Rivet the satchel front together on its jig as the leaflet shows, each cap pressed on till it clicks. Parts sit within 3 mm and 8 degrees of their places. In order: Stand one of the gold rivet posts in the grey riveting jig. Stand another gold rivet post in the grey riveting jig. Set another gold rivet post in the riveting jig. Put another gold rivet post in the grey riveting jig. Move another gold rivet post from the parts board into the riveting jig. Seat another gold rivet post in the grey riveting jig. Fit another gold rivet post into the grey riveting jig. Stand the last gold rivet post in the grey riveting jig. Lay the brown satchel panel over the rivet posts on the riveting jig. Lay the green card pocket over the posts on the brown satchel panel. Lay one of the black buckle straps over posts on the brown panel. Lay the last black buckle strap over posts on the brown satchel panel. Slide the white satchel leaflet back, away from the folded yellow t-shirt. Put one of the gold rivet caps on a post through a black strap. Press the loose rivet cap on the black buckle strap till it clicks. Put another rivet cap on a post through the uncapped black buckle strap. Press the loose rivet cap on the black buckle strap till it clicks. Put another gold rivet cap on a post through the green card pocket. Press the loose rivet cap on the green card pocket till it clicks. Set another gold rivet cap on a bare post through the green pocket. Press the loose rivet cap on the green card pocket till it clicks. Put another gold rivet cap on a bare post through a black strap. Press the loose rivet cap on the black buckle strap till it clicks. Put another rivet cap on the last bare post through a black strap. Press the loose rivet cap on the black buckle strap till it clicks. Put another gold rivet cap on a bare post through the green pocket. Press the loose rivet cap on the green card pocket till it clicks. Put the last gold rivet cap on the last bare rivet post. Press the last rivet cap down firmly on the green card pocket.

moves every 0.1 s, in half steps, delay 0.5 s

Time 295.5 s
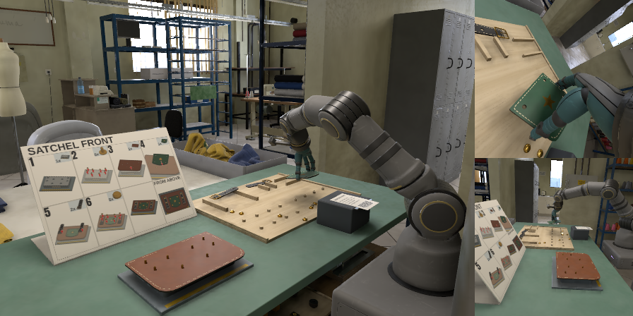C513 R555589538505600494555503583080t512486602i518592603m503592604e559526440

R436500394504510504500
R436500394504510504500
R436500394504510504500
R436500396504508504500
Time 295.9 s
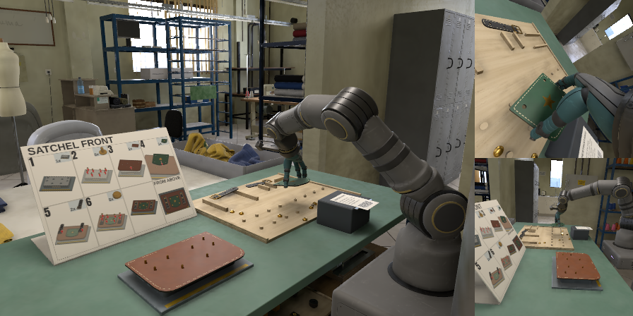C513 R545589521503600496560502580080t512486602i518592603m503592604e558524429

R436500396504508504500
R438500396502508504500
R438500396502510504500
R439500400502510504500
